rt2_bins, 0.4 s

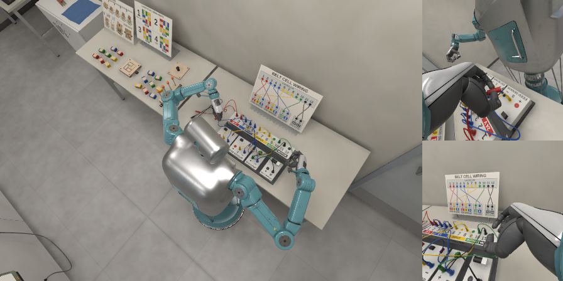R 376 -323 1061, 6 71 -70, 100 -9 0, 9, tips 17 30 106, 18 64 108, 7 44 75. L 351 176 1025, -28 -9 -96, 33 93 -18, 1, tips 18 -35 106, 19 -57 108, 6 -45 63. Base. Camera -136 -397 2387, 23 34 -91, 62 -77 -13

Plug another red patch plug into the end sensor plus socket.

0 128 128 128 128 128 128 232 128 128 128 128 128 128 128 128 128 134 76 131 97 60 82 255 128 128 128 128 128 128 128 128 128 128 128 128
